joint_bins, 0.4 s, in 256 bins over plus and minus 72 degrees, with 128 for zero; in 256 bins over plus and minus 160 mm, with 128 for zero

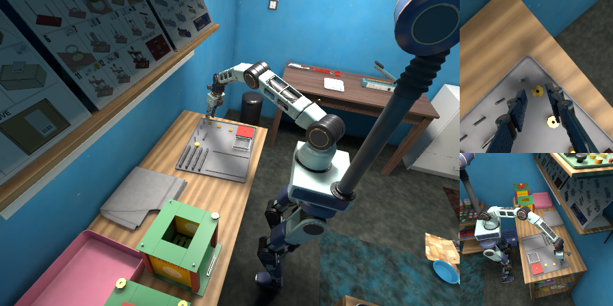R joints 27 71 -19 54 30 45 153, 627 -414 71, 23 -9 -97, -42 -91 -1, 36. Torso joints 422. Base. Camera 209 768 928, 16 -71 -68, -96 -28 7

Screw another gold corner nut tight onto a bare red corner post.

126 132 126 128 130 124 137 67 128 128 128 128
